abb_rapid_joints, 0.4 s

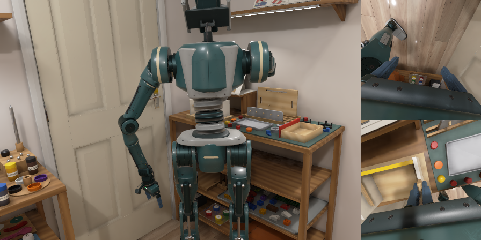R joints 77 18 -82 82 -108 94 108, 513 -63 1004, 7 -7 -99, -71 -71 0, 9. L joints -10 35 -55 52 -130 10 148, 130 327 514, 14 -14 -98, 72 70 0, 110. Torso joints 491. Base. Camera -1256 -23 1387, 95 12 -28, 11 -99 -6
T_ROB_R: MoveAbsJ [77.3,18.0,-81.9,82.2,-108.1,94.2,107.7], vmax, fine, tool0;
T_ROB_R: g_MoveTo 8.8;
T_ROB_L: MoveAbsJ [-9.6,35.0,-54.6,52.3,-130.1,10.2,147.6], vmax, fine, tool0;
T_ROB_L: g_MoveTo 110.0;
Set_torso [490.7];
Set_base [0.0,0.0,0.0];

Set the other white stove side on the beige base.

T_ROB_R: MoveAbsJ [77.4,17.7,-81.9,81.7,-108.0,94.3,107.5], vmax, fine, tool0;
T_ROB_R: g_MoveTo 22.7;
Set_base [0.1,0.2,0.0];
